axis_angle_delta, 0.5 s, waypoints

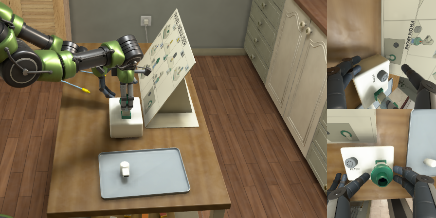R 599 -161 137, -2 -4 -100, -44 -90 4, 52, tips 0 -35 145, 12 34 146, -12 33 146. L 667 -42 98, 47 -45 -76, 60 -46 65, 90, tips 0 54 146, 12 -54 146, -12 -53 146. Base. Camera -55 -1148 980, 52 62 -59, 79 -61 6

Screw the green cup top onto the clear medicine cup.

right position: 0.0 0.0 0.4; rotation: 0.02 0.00 1.00 61.2; gripper: 5.3; thumb: 0.0 0.0 0.0; index: 0.0 0.0 0.0; middle: 0.0 0.0 0.0
left position: 0.0 0.0 -0.1; rotation: -0.89 0.27 -0.37 0.4; gripper: 9.0; thumb: 0.0 0.0 -0.1; index: 0.0 0.0 0.0; middle: 0.0 0.0 0.0
base: 0.0 0.0 0.0
